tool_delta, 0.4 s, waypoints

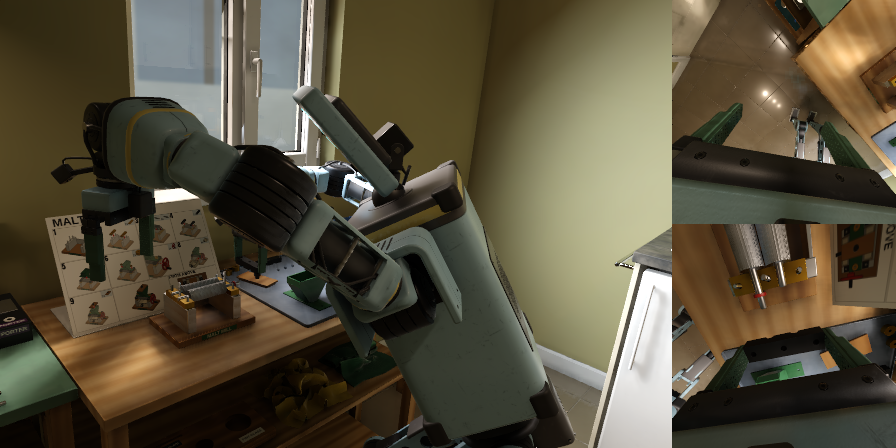R -205 486 1250, 0 100 0, -71 1 71, 100. L -317 289 719, 0 100 0, 23 0 97, 110. Base. Camera 627, 2 28 96, 100 -7 0

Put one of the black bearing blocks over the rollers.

R578497471500500501493 L500500500 B500500500
